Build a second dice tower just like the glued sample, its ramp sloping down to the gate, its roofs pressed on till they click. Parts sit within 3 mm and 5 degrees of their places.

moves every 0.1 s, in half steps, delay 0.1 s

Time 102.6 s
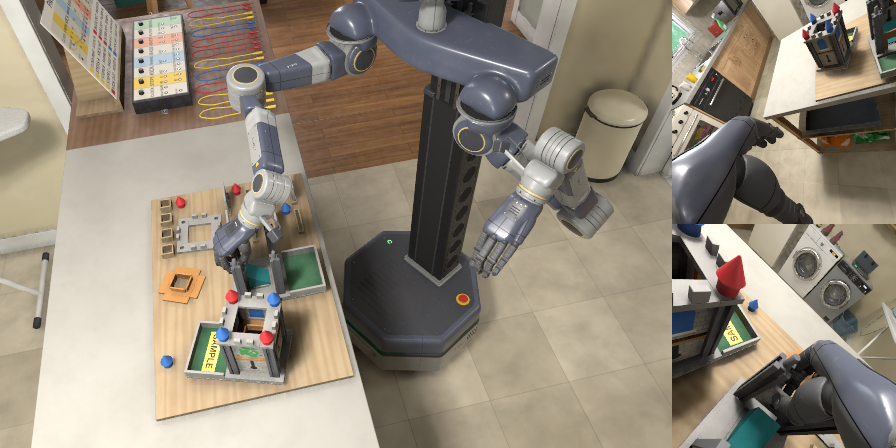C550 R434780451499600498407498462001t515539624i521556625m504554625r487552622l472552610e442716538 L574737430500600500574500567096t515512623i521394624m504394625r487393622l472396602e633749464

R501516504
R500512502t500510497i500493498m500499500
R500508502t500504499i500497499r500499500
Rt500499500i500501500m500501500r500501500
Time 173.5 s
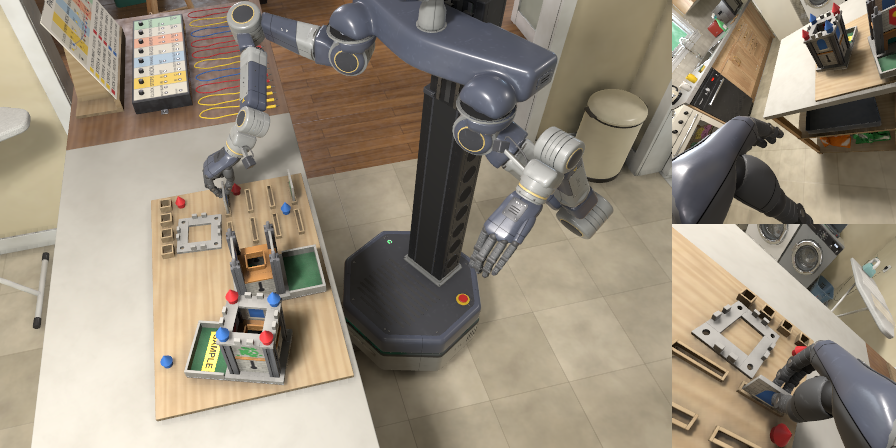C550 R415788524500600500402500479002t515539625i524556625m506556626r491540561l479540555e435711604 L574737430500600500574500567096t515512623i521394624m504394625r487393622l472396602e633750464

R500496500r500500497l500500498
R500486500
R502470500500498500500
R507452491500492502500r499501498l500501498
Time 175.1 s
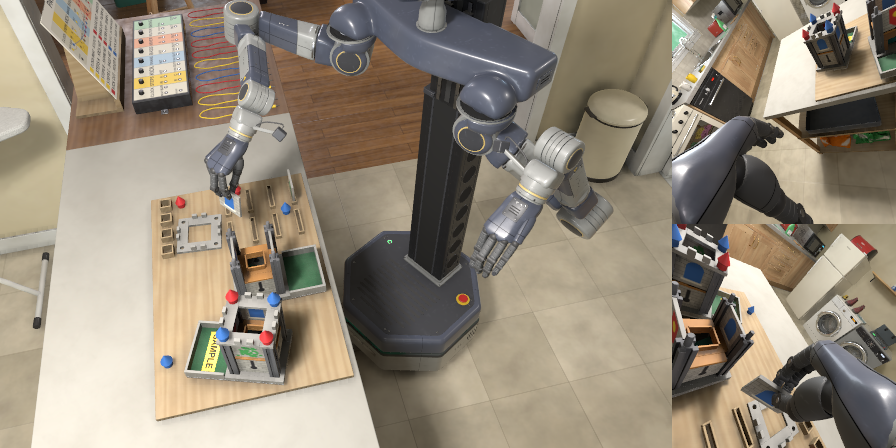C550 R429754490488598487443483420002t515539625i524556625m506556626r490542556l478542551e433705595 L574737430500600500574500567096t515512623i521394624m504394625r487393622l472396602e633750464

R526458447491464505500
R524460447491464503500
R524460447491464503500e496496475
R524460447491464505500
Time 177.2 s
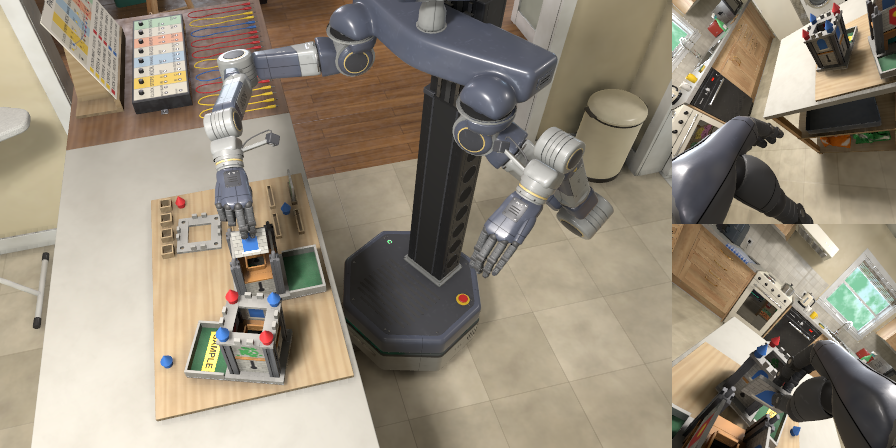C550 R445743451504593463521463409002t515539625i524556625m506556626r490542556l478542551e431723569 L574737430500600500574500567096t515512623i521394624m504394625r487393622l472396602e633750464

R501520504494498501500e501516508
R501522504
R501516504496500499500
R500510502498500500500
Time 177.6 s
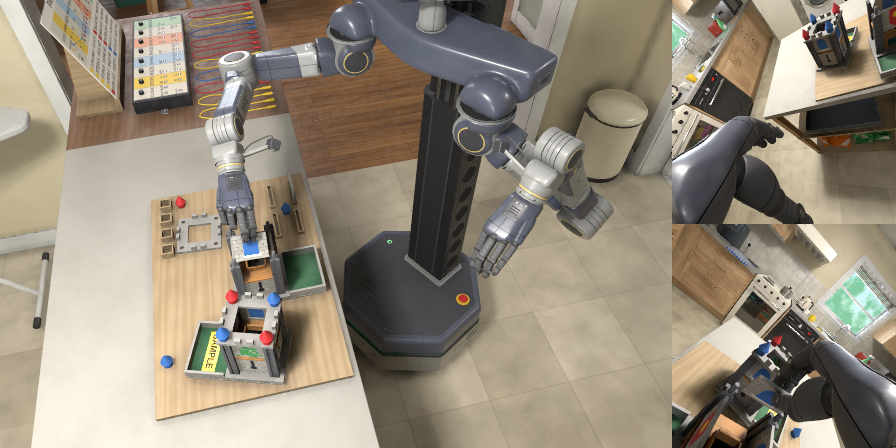C550 R446748451504592460522460411002t515539625i524556625m506556626r490542556l478542551e432726571 L574737430500600500574500567096t515512623i521394624m504394625r487393622l472396602e633750464

R499506504500496500500
R499506506500494500500
R501504506500496500500
R505504507
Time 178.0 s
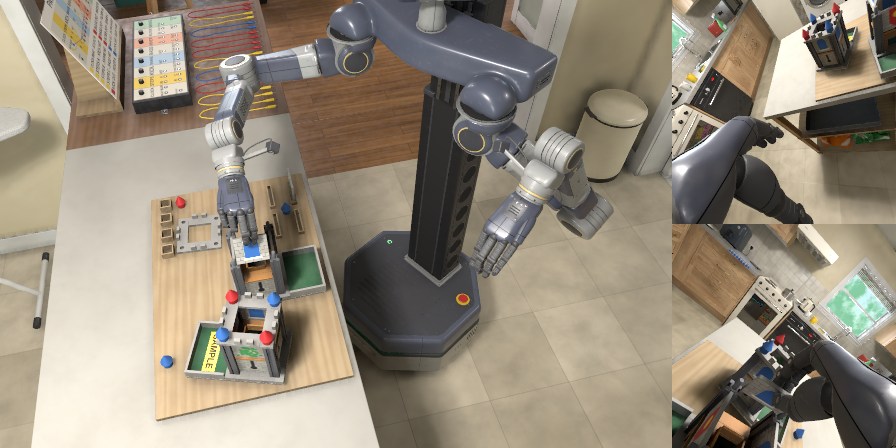C550 R445750451505591460524460412002t515539625i524556625m506556626r490542556l478542551e432728571 L574737430500600500574500567096t515512623i521394624m504394625r487393622l472396602e633750464

R505504505504504501500
R504502501508508499500
R501498492518506501500
R500498484526502502500
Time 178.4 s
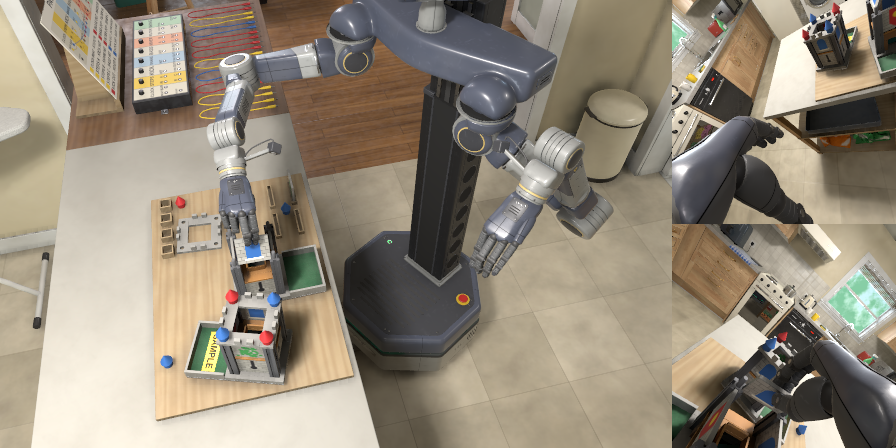C550 R446751452504593464521464409002t515539625i524556625m506556626r490542556l478542551e432724568 L574737430500600500574500567096t515512623i521394624m504394625r487393622l472396602e633750464

R503496480530500502500
R503498480530500504500
R503498482529500506500e518452434
R504498484527500506500e521456439
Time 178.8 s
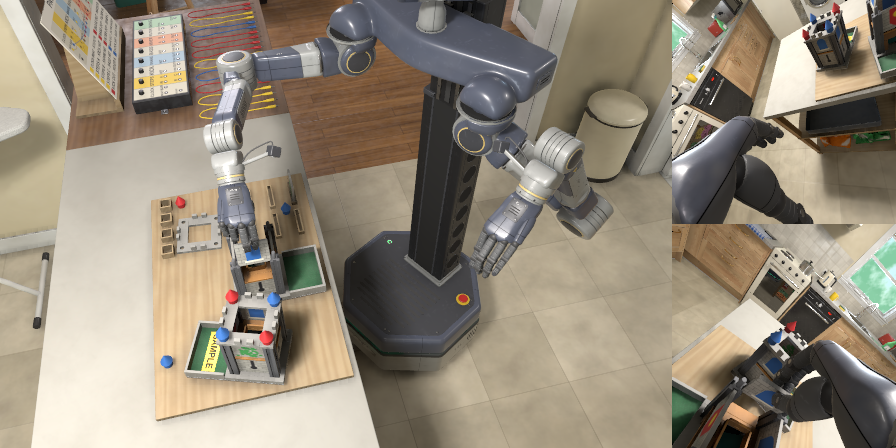C550 R446751448502599486522486403002t515539625i524556625m506556626r490542556l478542551e434714554 L574737430500600500574500567096t515512623i521394624m504394625r487393622l472396602e633750464

R503496492518500505500
hold
hold
hold
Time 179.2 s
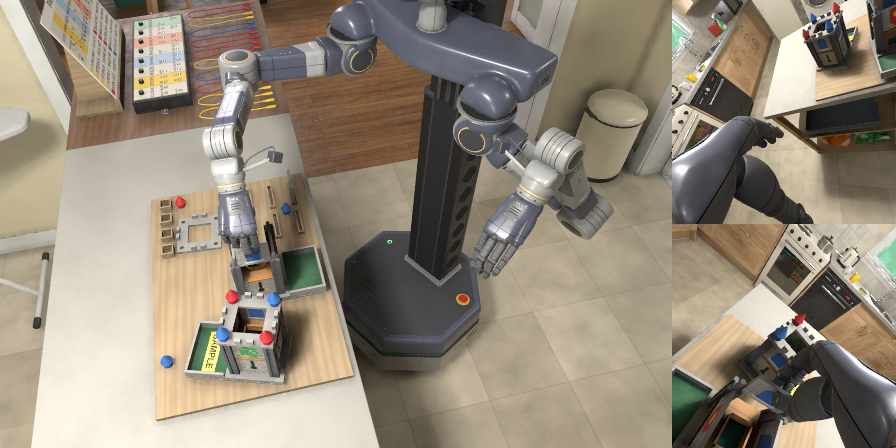C550 R447751446499600497522497402002t515539625i524556625m506556626r490542556l478542551e436710550 L574737430500600500574500567096t515512623i521394624m504394625r487393622l472396602e633750464

hold
hold
R502512502
R499528504
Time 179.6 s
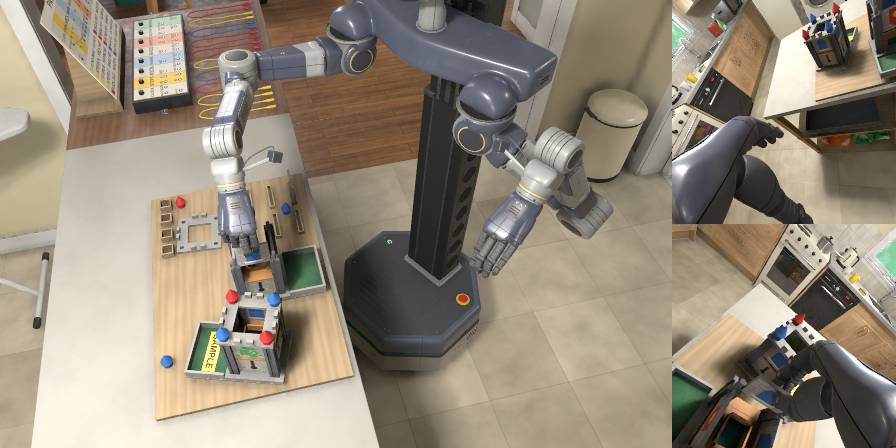C550 R447751446499600497522497402002t515539625i524556625m506556626r490542556l478542551e436711550 L574737430500600500574500567096t515512623i521394624m504394625r487393622l472396602e633750464

R499544504t500509497r499501500
R499552504
R499544504
R499530504e500514502
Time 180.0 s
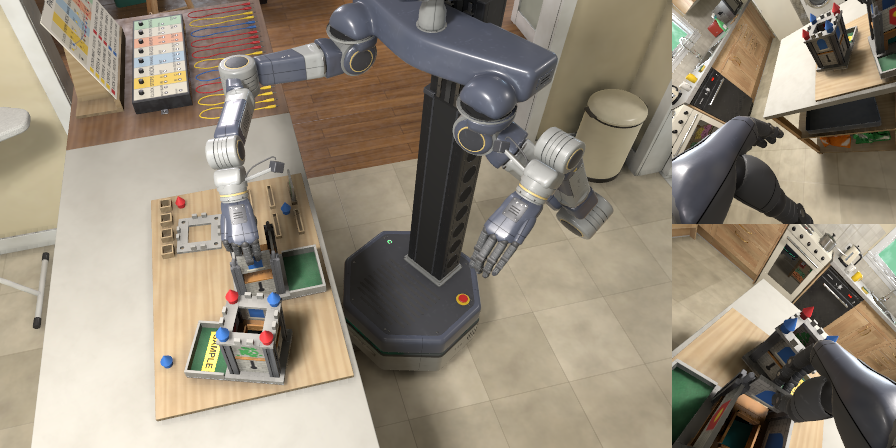C550 R446762446499600497522497402002t515539625i524556625m506556626r489543556l478542551e436717550 L574737430500600500574500567096t515512623i521394624m504394625r487393622l472396602e633750464

R499520504500498500500e500504498
R500514502t500507498i499497499m500496498
R500506502t500502499i500499499m500499499
Rt500499500i500501500m500501500
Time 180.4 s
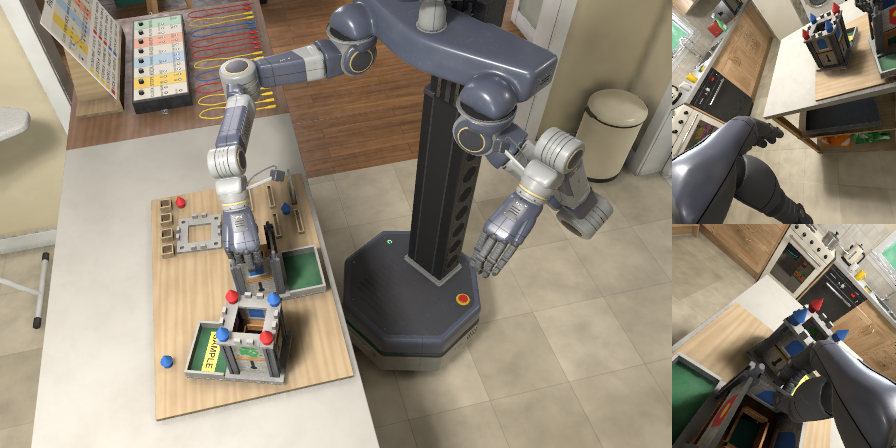C550 R446765446499600497523497403003t515539625i524556625m506556626r489543556l478542551e436718550 L574737430500600500574500567096t515512623i521394624m504394625r487393622l472396602e633750464

Rt500498500i500502500m500502500
Rt500497500i500503500m500503500
Rt500496500i500504500m500504500
Rt500493500i500505500m500505500r500499502l500499504
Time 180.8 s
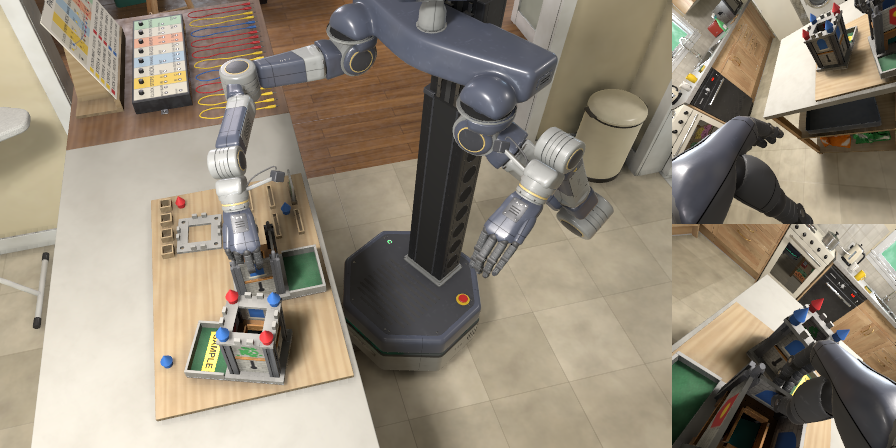C550 R446765446499600497523497403008t515536625i524559625m506559626r489543556l478542551e436718550 L574737430500600500574500567096t515512623i521394624m504394625r487393622l472396602e633750464

Rr500498506l500499503
Rr500499504l501498505
Rl500500503
Rr500500502l500500503
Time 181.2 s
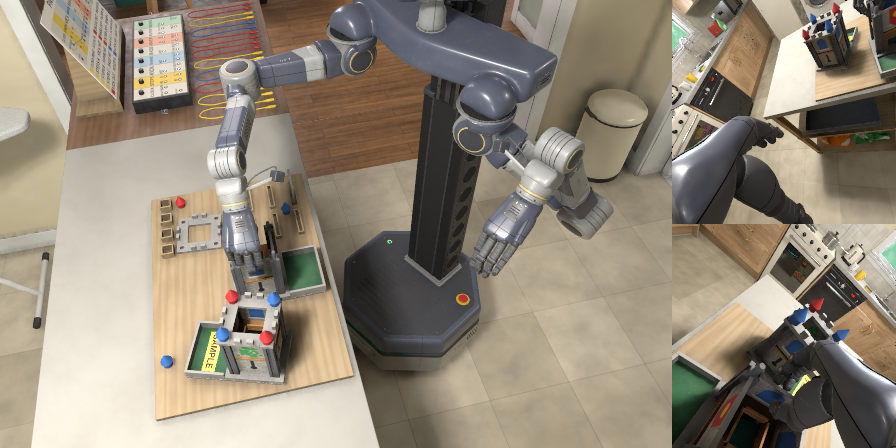C550 R446765446499600497523497403018t515530625i524563625m506563626r490541561l478540555e436718550 L574737430500600500574500567096t515512623i521394624m504394625r487393622l472396602e633750464

Rl500500502
Rr500500502
Rr500500502l501500501
Rr500500502l501500501
Rt500498500i500502500m500502500
R502486502r500500501l500499501
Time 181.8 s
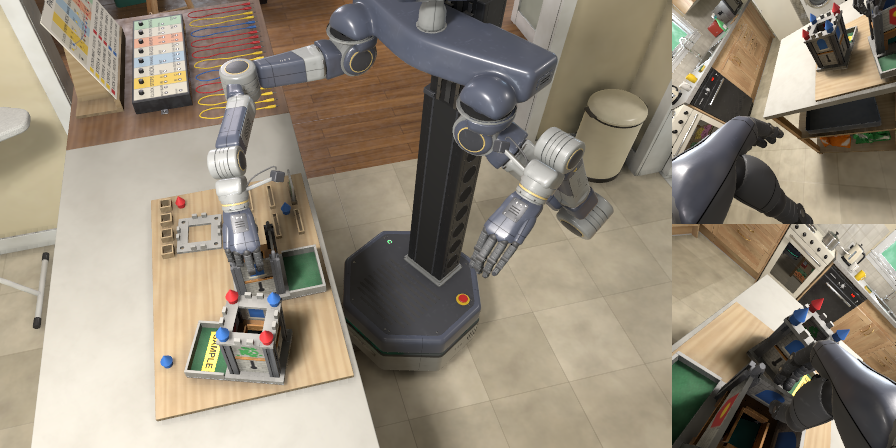C550 R446765446499600497523497403019t515529625i524564625m506564626r490541565l479540559e436718550 L574737430500600500574500567096t515512623i521394624m504394625r487393622l472396602e633750464

R501470504r500499501
R501450508500498500500
R502434516500494500500
R507442535500484500500
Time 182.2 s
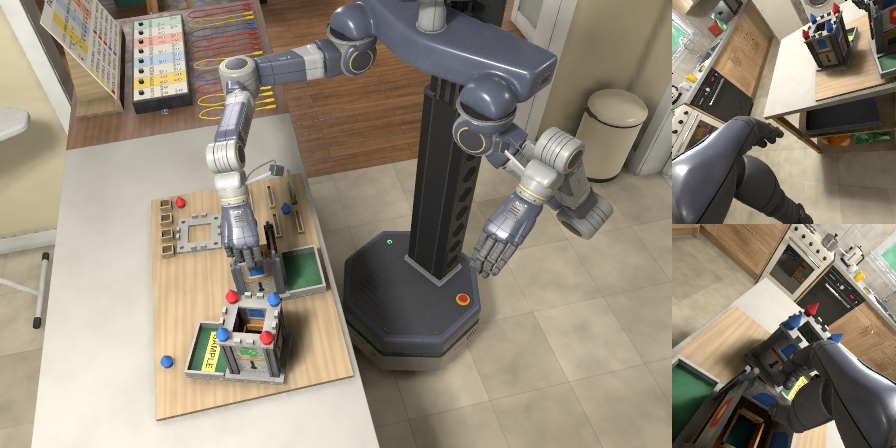C550 R447756448499600497525497403022t515528625i524565625m506565626r490540566l478539559e435714551 L574737430500600500574500567096t515512623i521394624m504394625r487393622l472396602e633750464

R508458554500474500500e489490531
R510476566500468498500e488500543
R512490571500464498500
R511502572502464500500
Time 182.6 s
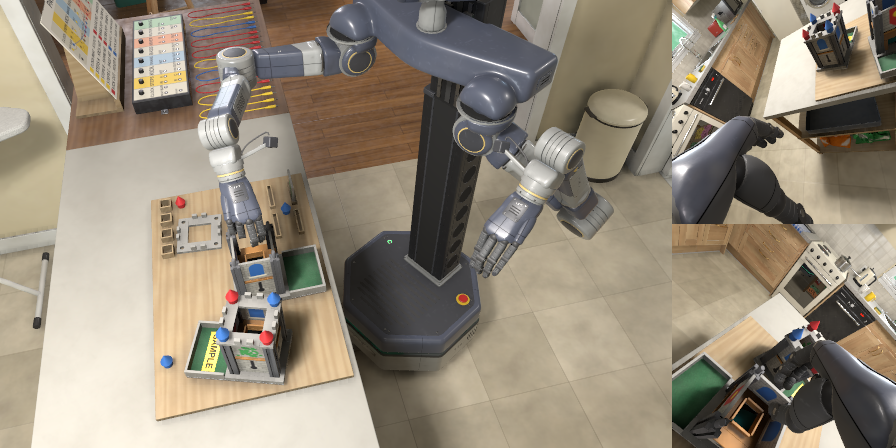C550 R448750459500600497543497410022t515528625i524565625m506565626r490540566l478539559e433714560 L574737430500600500574500567096t515512623i521394624m504394625r487393622l472396602e633750463

R511508572502464500500
R511512572502464498500
R512514571502464498500e495516534
R512516571502464500500
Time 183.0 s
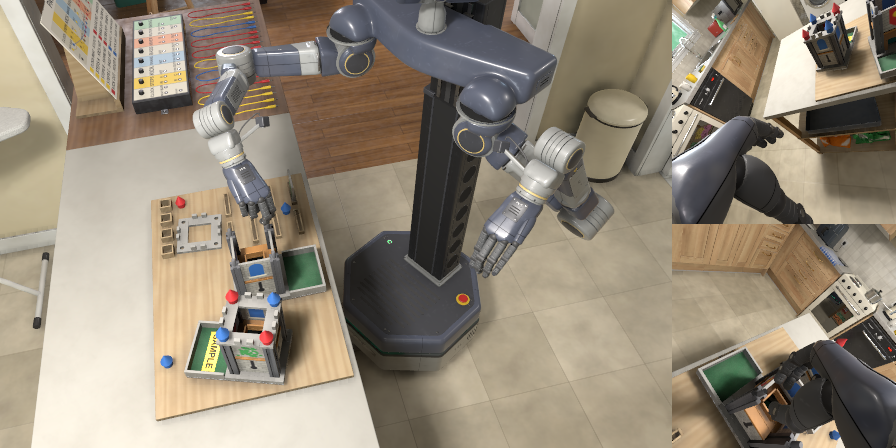C550 R451752474500600498566498425022t515528625i524565625m506565626r490540566l478539559e431718569 L574737430500600500574500567096t515512623i521394624m504394625r487393622l472396602e633750463

R513520573502464500500
R513522573502464500500
R512522571502464500500
R512522571500464500500e503518535
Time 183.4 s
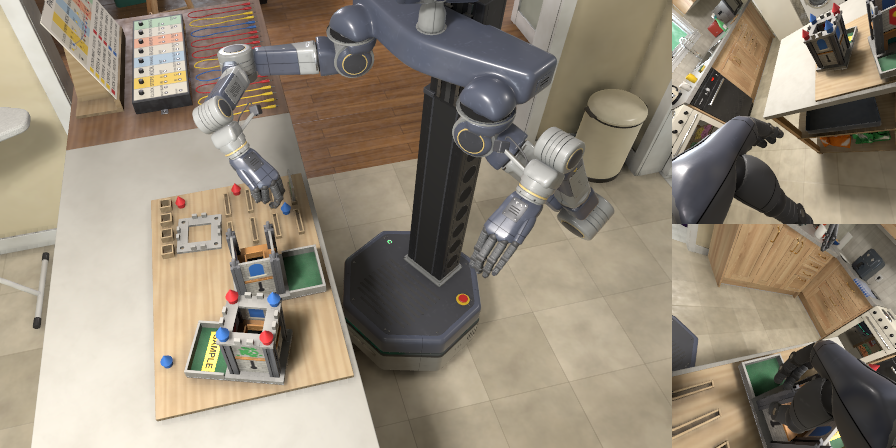C550 R454757491500600498586499449022t515528625i524565625m506565626r490540566l478539559e431724577 L574737430500600500574500567096t515512623i521394624m504394625r487393622l472396602e633750463

R511524572502464498500e503514533
R511524572502464500500e504514529
R512526571502464500500e505520533
R512526571502464500500e506518529
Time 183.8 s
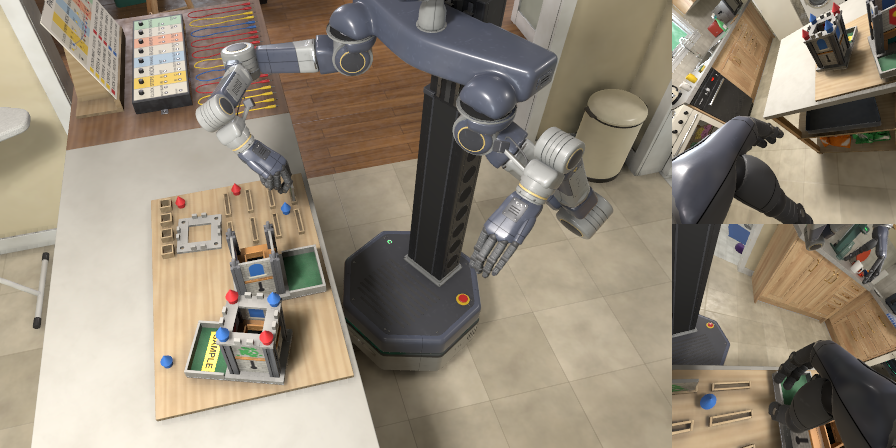C550 R456762507500600499597499474022t515528625i524565625m506565626r490540566l478539559e432727585 L574737430500600500574500567096t515512623i521394624m504394625r487393622l472396602e633750464

R512528571502464500500e507518533
R512532571502464500500e509520536
R512534571502466500500e509514534
R512536567502468500500e507494537
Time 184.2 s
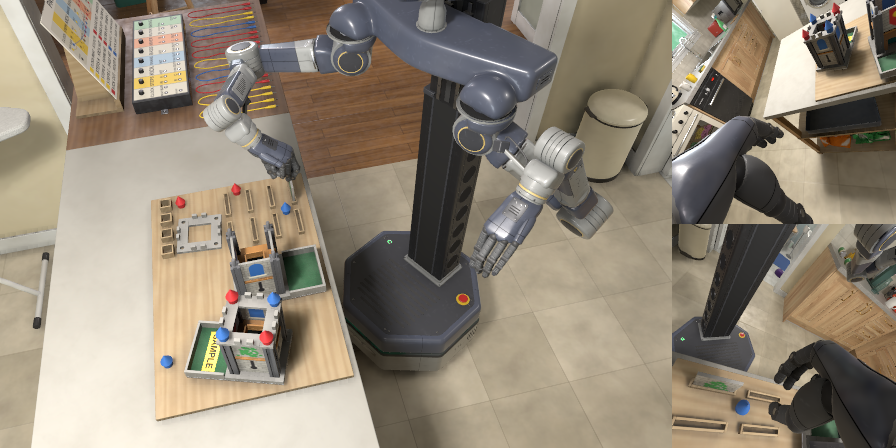C550 R459769522500600499600500501022t515528625i524565625m506565626r490540566l478539559e434731593 L574737430500600500574500567096t515512623i521394624m504394625r487393622l472396602e633750464

R509538558500470500500e505484533
R507538548500476500500e504484525
R507538535502482500500e502486516
R505530521502490500500e500492510
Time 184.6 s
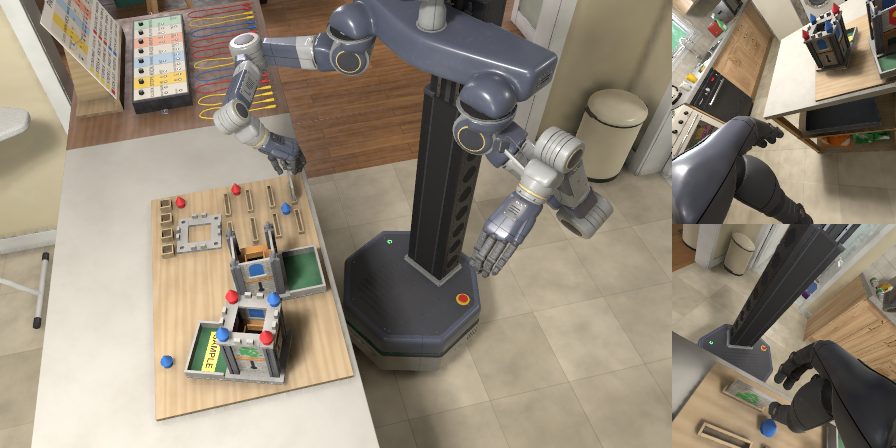C550 R460777532500600500598500518022t515528625i524565625m506565626r490540566l478539559e435728599 L574737430500600500574500567096t515512623i521394624m504394625r487393622l472396602e633750464

R501518508
R500508502
hold
hold
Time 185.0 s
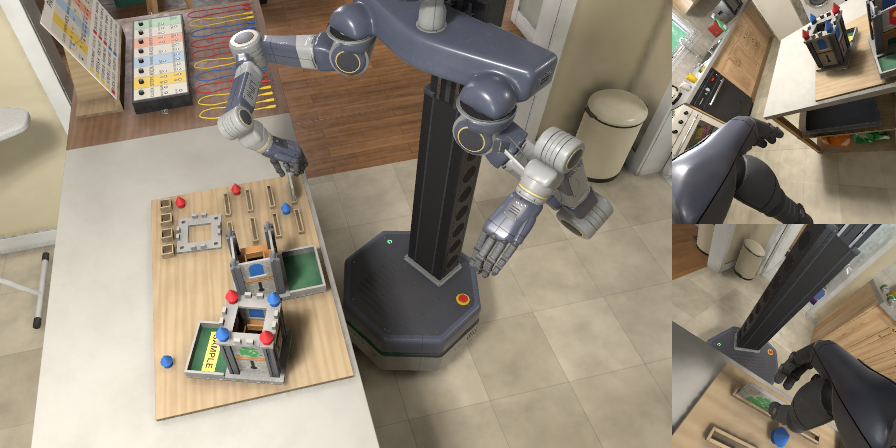C550 R460781534500600500598500521022t515528625i524565625m506565626r490540566l478539559e435728599 L574737430500600500574500567096t515512623i521394624m504394625r487393622l472396602e633750464

hold
R502508502
R502518502
R500526502
R500530500
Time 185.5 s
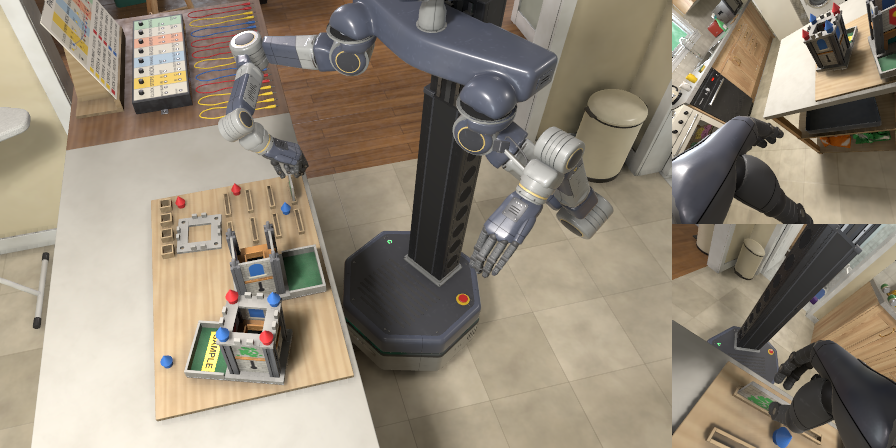C550 R460783534500600500598500521022t515528625i524565625m506565626r490540566l478539559e435731599 L574737430500600500574500567096t515512623i521394624m504394625r487393622l472396602e633750464

R502524500
R502514502
R502506502
hold
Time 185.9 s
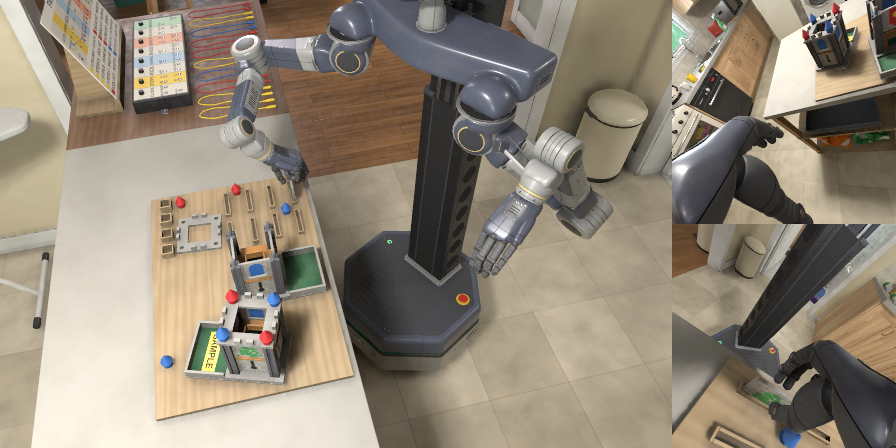C550 R460788534500600500598500521022t515528625i524565625m506565626r490540566l478539559e436733599 L574737430500600500574500567096t515512623i521394624m504394625r487393622l472396602e633750464

hold
Rt500507500i500496500m500495500
Ri500495500m500494500
Rt500507500i500495500m500494500
Rt500507499i500495500m500494499
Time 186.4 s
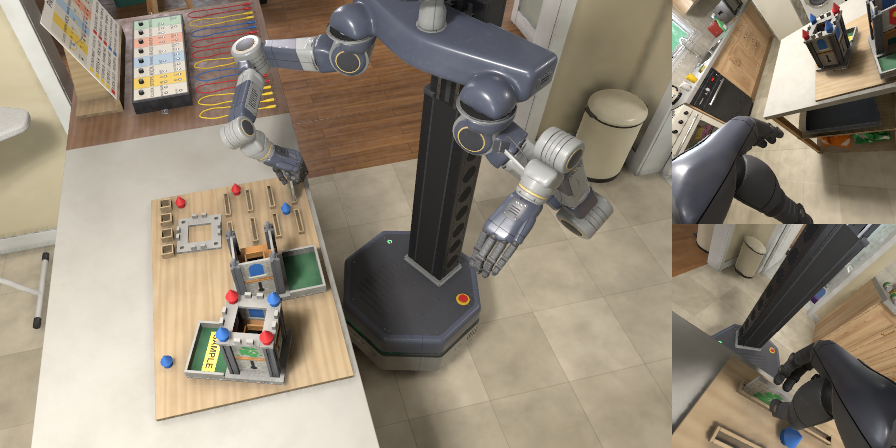C550 R460788534500600500598500521012t515534625i524561625m506560626r490540566l478539559e436733599 L574737430500600500574500567096t515512623i521394624m504394625r487393622l472396602e633750464

Rt500506500i500495500m500494500
Rt500505500i500495500m500495500
Rt500500499i500494500m500500499
Rt500505498i500499499m500498498
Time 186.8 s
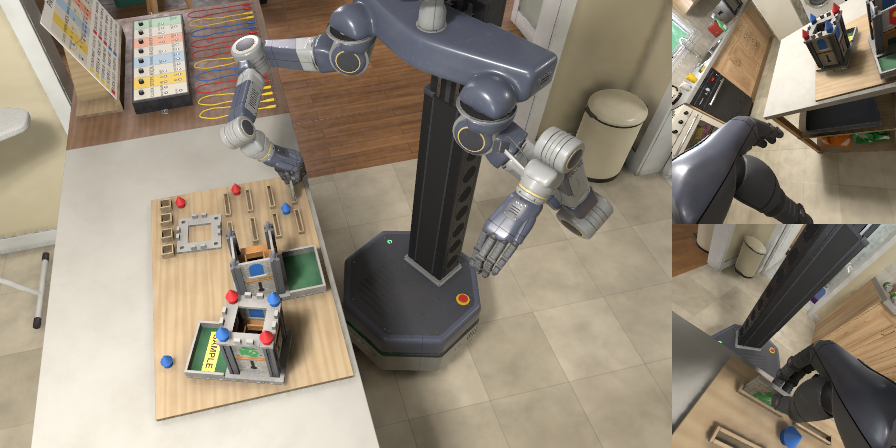C550 R461788534500600500598500521003t515537625i524556626m507556626r490540566l478539559e436733599 L574737430500600500574500567096t515512623i521394624m504394625r487393622l472396602e633750464

Rt501510497i499498498m500496498r500500499l501500499
Rt501514496i499498498m499494498r500500497l501501497
Rt501512497i499496499
Ri499495499r500500497l501501497
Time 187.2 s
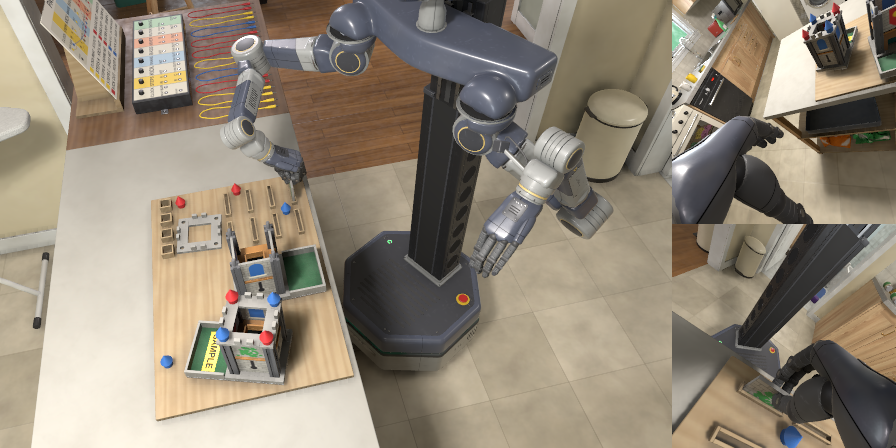C550 R460788534500600500598500521002t515540625i524557625m506556626r490540563l479540557e436733599 L574737430500600500574500567096t515512623i521394624m504394625r487393622l472396602e633750464

Rt501510497r500500497
Rl500500498
Ri499495498r500501497l500500498
R500498502
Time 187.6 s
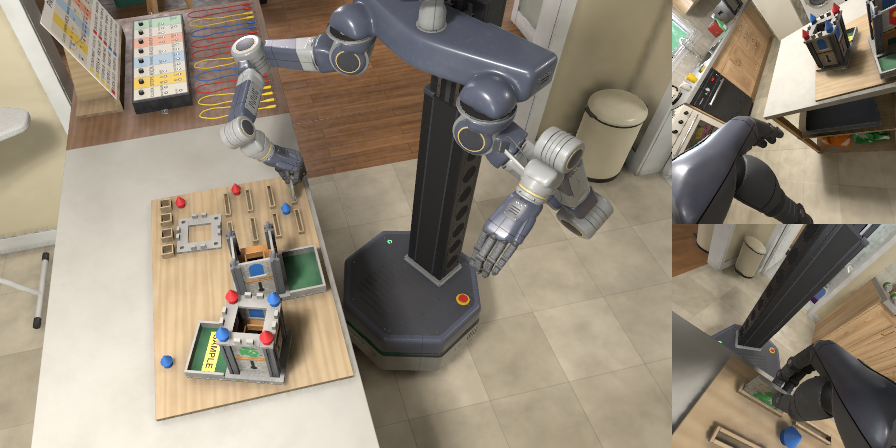C550 R460788534500600500598500521002t515539625i524556626m506556626r490540560l479540554e436733599 L574737430500600500574500567096t515512623i521394624m504394625r487393622l472396602e633750464

R500488502r500501497l500501498
R500472500e496482501
R499452496498504500500e494474497
R498440488498510498500r500501499l500501498e494476497
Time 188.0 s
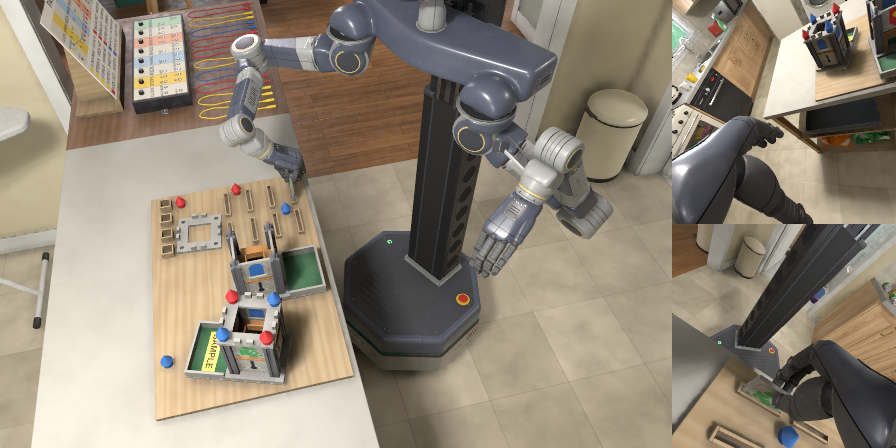C550 R460782533500600500598500520002t515539625i524556625m506556626r490541557l478541552e435729599 L574737430500600500574500567096t515512623i521394624m504394625r487393622l472396602e633750464

R492446474501520494500e493480491
R487458464501530492500e494486487
R484466457499534492500
R484468455499534492500r500501499
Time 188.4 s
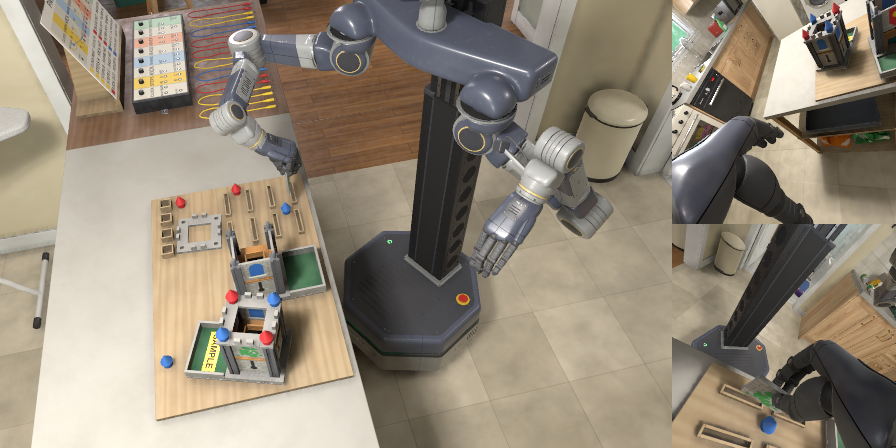C550 R458773527504600500600496503002t515539625i524556625m506556626r490542556l478542551e434726597 L574737430500600500574500567096t515512623i521394624m504394625r487393622l472396602e633750464

R484468455497534491500
R484468455497536491500
R484468455497536491500e497492493
R484468455495534493500e497490493
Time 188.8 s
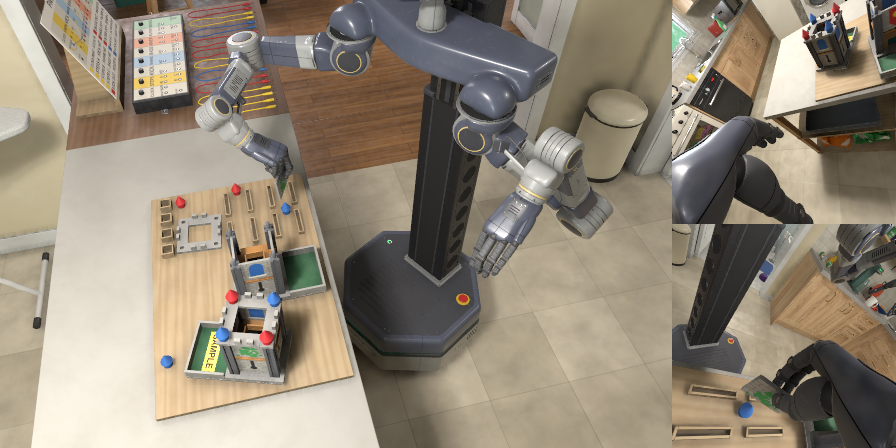C550 R454765515511599496596488473002t515539625i524556625m506556626r490543556l478542550e433725595 L574737430500600500574500567096t515512623i521394624m504394625r487393622l472396602e633750464

R484470457495534493500e499496496
R484470457495536493500e499494496
R484468455495536493500
R486468457493536493500
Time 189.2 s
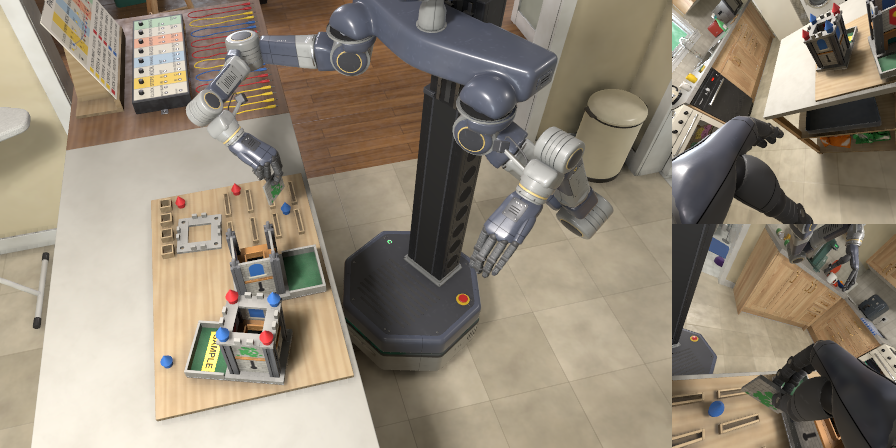C550 R451758504515598489584482449002t515539625i524556625m506556626r490543556l478542550e433724594 L574737430500600500574500567096t515512623i521394624m504394625r487393622l472396602e633750464

R486468457493536493500
R486468457493534495500e498490498
R486470455493534495500e498488498
R486470455493536495500e498488498
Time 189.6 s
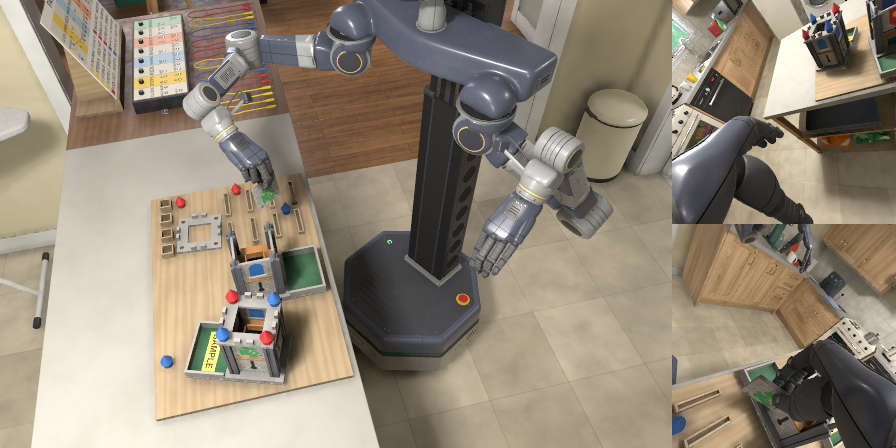C550 R448752495516597482570476432002t515539625i524556625m506556626r490543556l478542550e432722594 L574737430500600500574500567096t515512623i521394624m504394625r487393622l472396602e633750464

R486468457490536497500e499484504
R486468457490534497500
R486468457490534497500
R488468458490534497500
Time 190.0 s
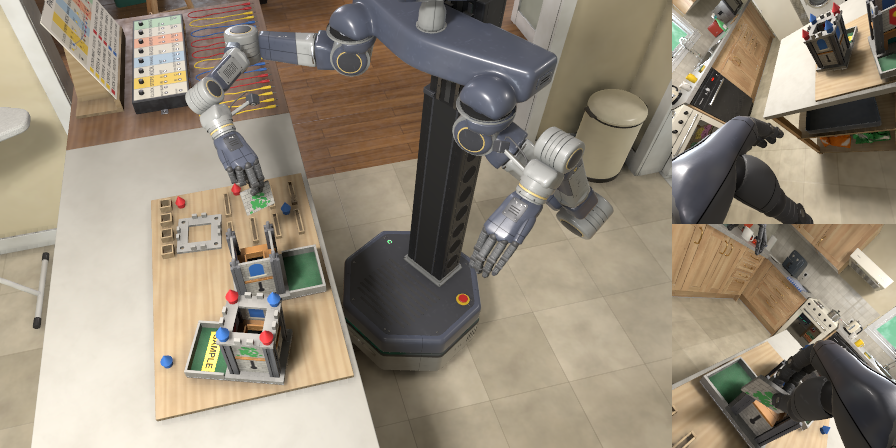C550 R444744483512595471545469416002t515539625i524556625m506556626r490543556l478542550e432719593 L574737430500600500574500567096t515512623i521394624m504394625r487393622l472396602e633750463

R490472462492532497500
R491478466492528499500
R492492473494524499500e499476494
R495504481496518499500e500482500
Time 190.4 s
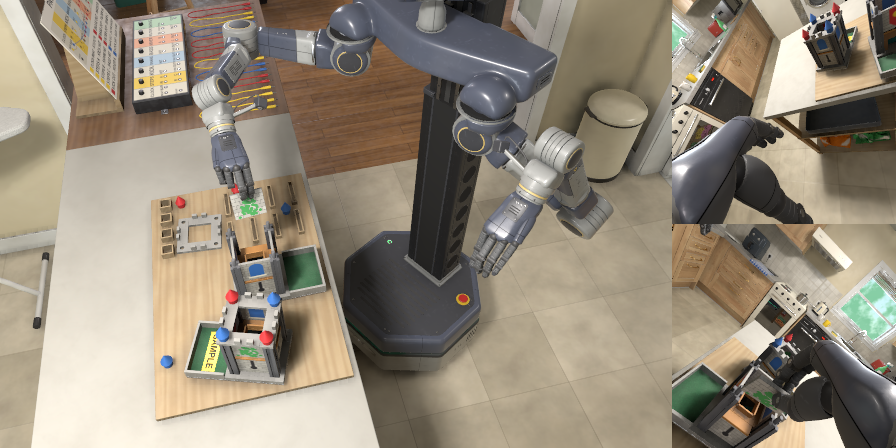C550 R441740475507593464526464410002t515539625i524556625m506556626r490543556l478542550e432713592 L574737430500600500574500567096t515512623i521394624m504394625r487393622l472396602e633750464

R497512491496510501500e500494498
R498514498e500504500
R500508502
hold
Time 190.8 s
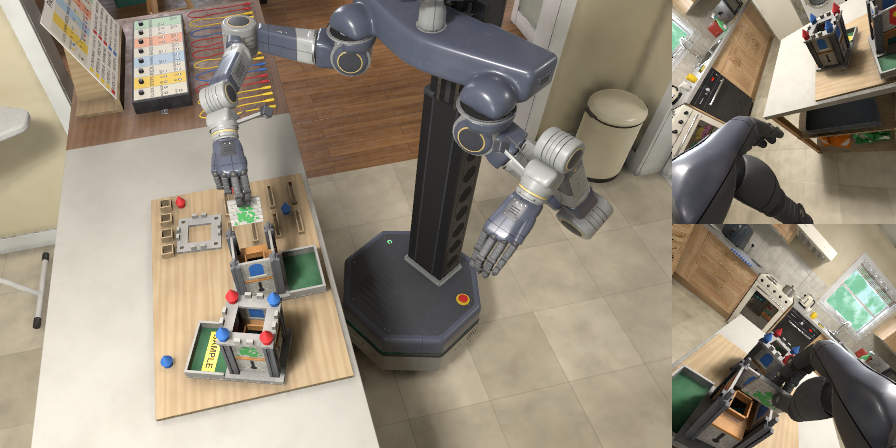C550 R441743473505593463522463410002t515539625i524556625m506556626r490543556l478542550e432713592 L574737430500600500574500567096t515512623i521394624m504394625r487393622l472396602e633750464

hold
hold
R500506502
R500514502498498502500
R500520502495498503500
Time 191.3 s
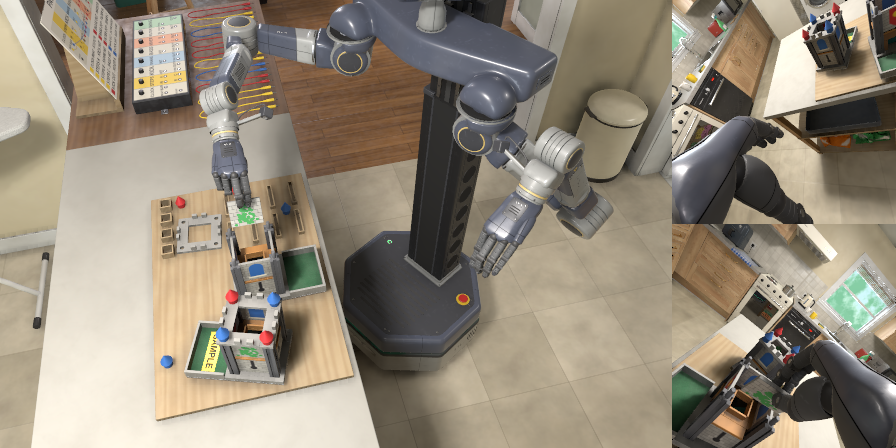C550 R441744473505593462522462410002t515539625i524556625m506556626r490543556l478542550e432714592 L574737430500600500574500567096t515512623i521394624m504394625r487393622l472396602e633750464

R501522504495498503500
R501518504
R502512502
R500508502500496500500
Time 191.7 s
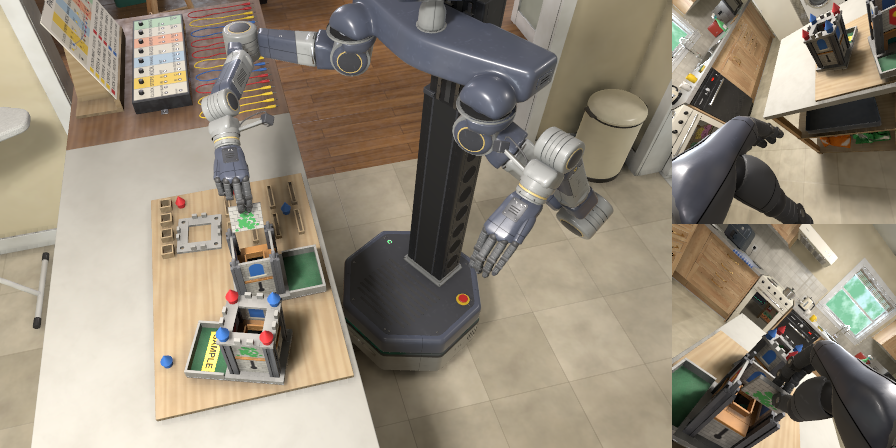C550 R441748473504592460524461411002t515539625i524556625m506556626r490543556l478542550e432718593 L574737430500600500574500567096t515512623i521394624m504394625r487393622l472396602e633750464

R499506504500494500500
R503504507500496500500
R505502507
R505502505504504501500
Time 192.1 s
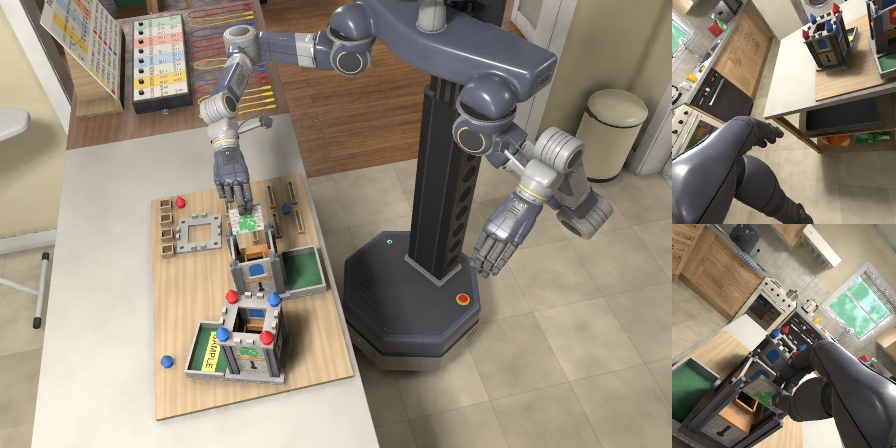C550 R441750474505592461527461412002t515539625i524556625m506556626r490543556l478542550e432721593 L574737430500600500574500567096t515512623i521394624m504394625r487393622l472396602e633750464

R504502501508508499500
R503500490518506501500e494448471
R502498484526502502500e494436448
R501498480530500504500t500510496i499494498m500495498
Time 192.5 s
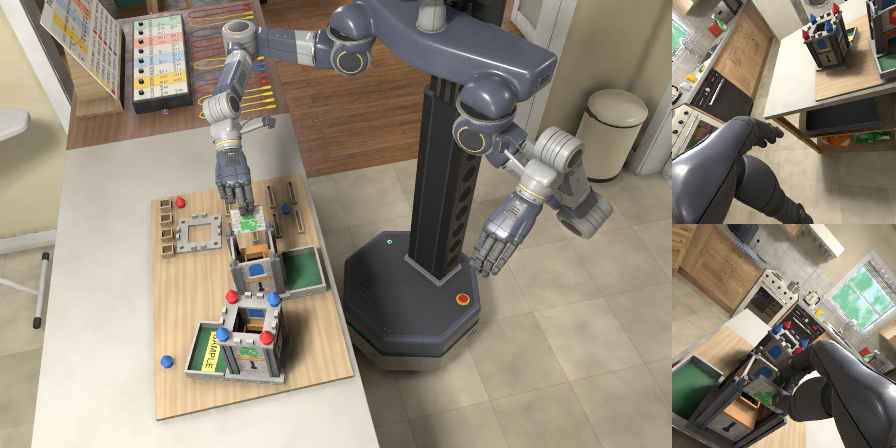C550 R441750473503595470523470407002t515539625i524556625m506556626r490543556l478542550e431710587 L574737430500600500574500567096t515512623i521394624m504394625r487393622l472396602e633750464

R501498480530498504500
R503498482530498504500
R504498484527500506500
R503498490518500505500
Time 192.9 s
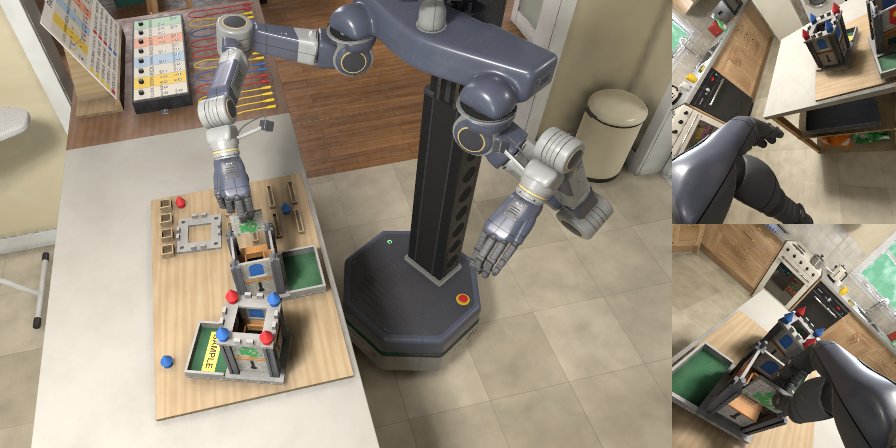C550 R442751469500600492525493403002t514539625i524555625m506556626r490543556l478542550e432701573 L574737430500600500574500567096t515512623i521394624m504394625r487393622l472396602e633750464

hold
hold
hold
hold
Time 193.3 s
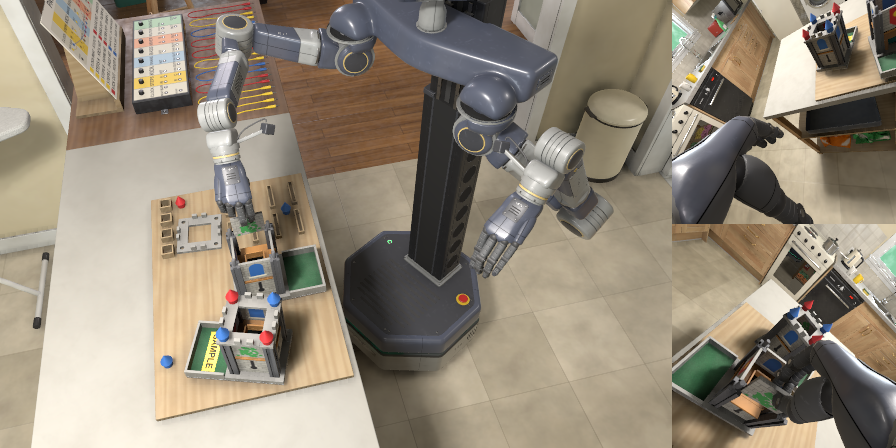C550 R442751468499600498525498403002t514539625i524555625m506556626r490543556l478542550e432700572 L574737430500600500574500567096t515512623i521394624m504394625r487393622l472396602e633750464

R502488502
R502478502
R502470502e504480499
R499468504
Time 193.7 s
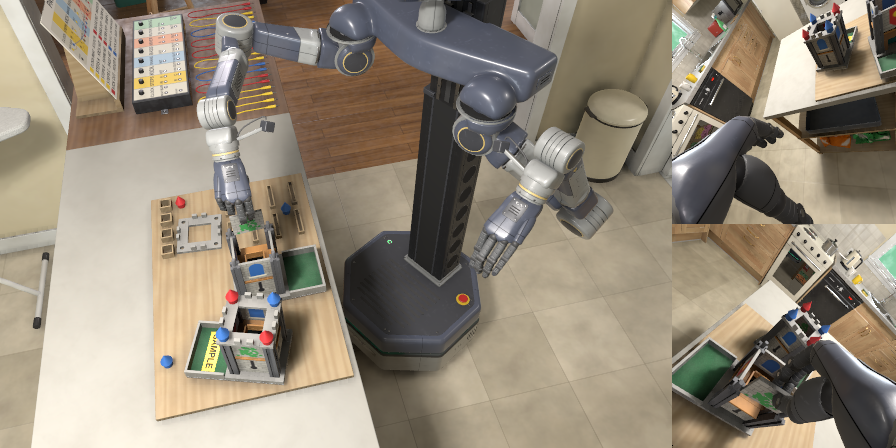C550 R442748468499600497525498403002t514539625i524555625m506556626r490543556l478542550e433698572 L574737430500600500574500567096t515512623i521394624m504394625r487393622l472396602e633750464

R499472504
R500482502
R500490502
R502496502
